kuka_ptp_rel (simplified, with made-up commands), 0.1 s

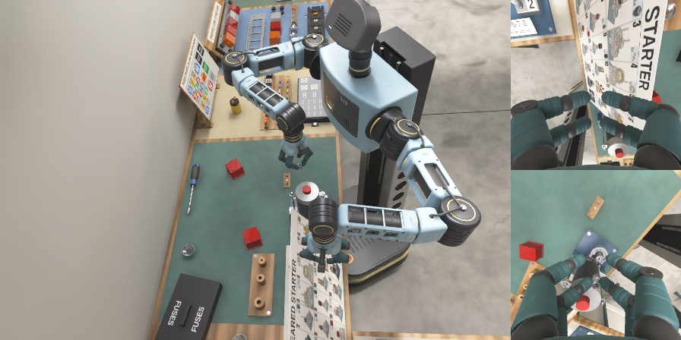R joints 95 16 -88 120 -83 90 99, 294 16 1023, -1 -1 -100, -100 -9 1, 27, tips 18 -22 131, 19 21 131, -19 12 129, -19 -12 130. L joints 109 83 -95 113 -82 102 -5, 402 379 1080, 0 0 -100, 81 -59 0, 11, tips 19 14 109, 19 -14 109, -19 -13 109, -19 13 109. Torso joints 725. Base. Camera 622 779 2124, -14 -59 -80, -89 43 -16

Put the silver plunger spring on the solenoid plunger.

R: PTP_REL {A1 -1.66, A2 -0.49, A3 -2.56, A4 -0.36, A5 -2.83, A6 -1.76, A7 0.21}
R: GRIP(26.9)
L: GRIP(11.8)
